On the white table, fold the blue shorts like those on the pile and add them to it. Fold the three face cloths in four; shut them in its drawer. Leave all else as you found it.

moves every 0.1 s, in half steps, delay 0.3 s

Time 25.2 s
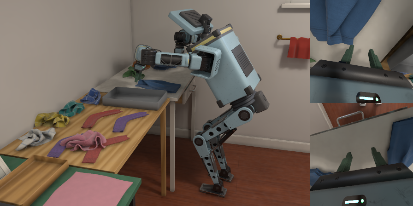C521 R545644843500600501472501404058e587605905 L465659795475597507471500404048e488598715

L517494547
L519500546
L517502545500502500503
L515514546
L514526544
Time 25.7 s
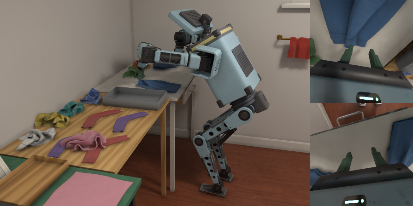C521 R545644843500600501472501404058e587605905 L469658808475597507471500404047e489598727

L509536529
L504538511e502510512
L503538501e500512506
L500532500
L500522500
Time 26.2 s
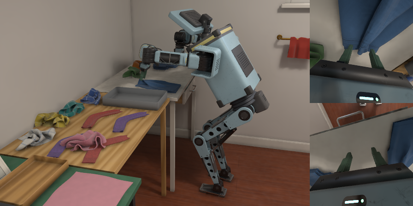C521 R545644843500600501472501404058e587605905 L473666817476597507471500404050e490601736

hold
hold
hold
L498500492
L495500485
L494500481
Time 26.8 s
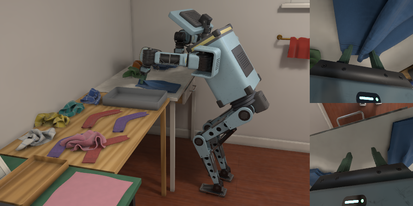C521 R545644843500600501472501404058e587605905 L473670817475597507471500404050e490604736

L494500481
L493500479
L494502477
L494502475
L491500473500498500500
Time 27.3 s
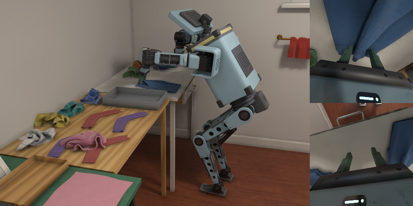C521 R545644843500600501472501404058e587605905 L471670812475597507471500404050e489604731

L491500473
L491500473
L493502471e499492471
L492502469
L489500468
